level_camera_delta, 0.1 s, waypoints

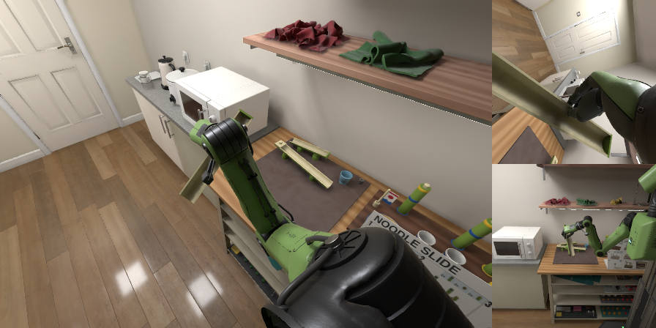R -94 384 462, 20 80 57, -81 -19 55, 0, tips 15 38 124, 25 52 126, 6 53 125, -10 43 55. Base. Head -40 45. Camera 783, 0 70 71, 100 0 0

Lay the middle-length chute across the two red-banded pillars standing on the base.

R499501502500500499500t501512496i498493497m499495497r500499500 B501500465 E497498
